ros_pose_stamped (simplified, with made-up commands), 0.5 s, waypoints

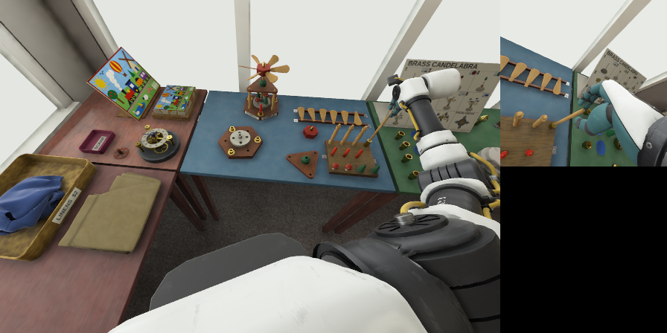R 436 -740 231, 6 -6 -100, 70 -70 8, 23, tips 15 28 124, 24 66 125, 6 66 125, -10 40 66, -21 39 60. Base. Camera 58 -30 732, 52 -18 -83, -32 -95 0
pose: {position: {x: 0.4357, y: -0.7403, z: 0.2312}, orientation: {x: 0.923, y: 0.382, z: 0.016, w: 0.039}}
gripper: {position: 0.0235}
thumb: {thumb_x: 0.0151, thumb_y: 0.0277, thumb_z: 0.1241}
index: {index_x: 0.0237, index_y: 0.0664, index_z: 0.1250}
middle: {middle_x: 0.0059, middle_y: 0.0659, middle_z: 0.1253}
ring: {ring_x: -0.0099, ring_y: 0.0403, ring_z: 0.0662}
little: {little_x: -0.0212, little_y: 0.0393, little_z: 0.0595}
base: {forward: 0.0000, left: 0.0000, turn_left: 0.000}

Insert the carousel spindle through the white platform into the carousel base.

pose: {position: {x: 0.4356, y: -0.7404, z: 0.2316}, orientation: {x: 0.922, y: 0.384, z: 0.016, w: 0.039}}
gripper: {position: 0.0099}
thumb: {thumb_x: 0.0152, thumb_y: 0.0339, thumb_z: 0.1241}
index: {index_x: 0.0237, index_y: 0.0591, index_z: 0.1251}
middle: {middle_x: 0.0059, middle_y: 0.0567, middle_z: 0.1254}
ring: {ring_x: -0.0097, ring_y: 0.0404, ring_z: 0.0659}
little: {little_x: -0.0214, little_y: 0.0388, little_z: 0.0596}
base: {forward: 0.0005, left: -0.0001, turn_left: 0.000}
